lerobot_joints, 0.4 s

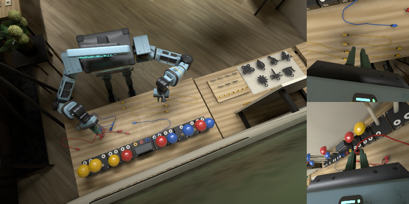R joints 72 37 -28 121 48 -85 61, 571 -179 1033, 69 37 -63, 1 -87 -49, 13. L joints 103 68 -61 128 89 -98 41, 424 302 1004, 18 -5 -98, -29 -96 0, 16. Torso joints 410. Base. Camera 848 85 2208, -33 13 -94, 24 97 5
{"right_j1.pos": 71.7, "right_j2.pos": 36.7, "right_j3.pos": -27.9, "right_j4.pos": 121.3, "right_j5.pos": 47.6, "right_j6.pos": -84.6, "right_j7.pos": 61.0, "right_grip.pos": 12, "left_j1.pos": 102.8, "left_j2.pos": 67.9, "left_j3.pos": -61.2, "left_j4.pos": 127.8, "left_j5.pos": 88.5, "left_j6.pos": -98.1, "left_j7.pos": 41.3, "left_grip.pos": 14, "t1.pos": 409.7, "forward.pos": 0.0, "left.pos": 0.0, "turn_left.pos": 0.0}

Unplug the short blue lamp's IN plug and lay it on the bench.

{"right_j1.pos": 67.8, "right_j2.pos": 29.3, "right_j3.pos": -38.7, "right_j4.pos": 112.6, "right_j5.pos": 36.6, "right_j6.pos": -76.2, "right_j7.pos": 54.0, "right_grip.pos": 0, "left_j1.pos": 102.6, "left_j2.pos": 68.0, "left_j3.pos": -61.3, "left_j4.pos": 127.7, "left_j5.pos": 88.4, "left_j6.pos": -98.0, "left_j7.pos": 41.2, "left_grip.pos": 14, "t1.pos": 410.5, "forward.pos": 0.0, "left.pos": -0.1, "turn_left.pos": 0.0}
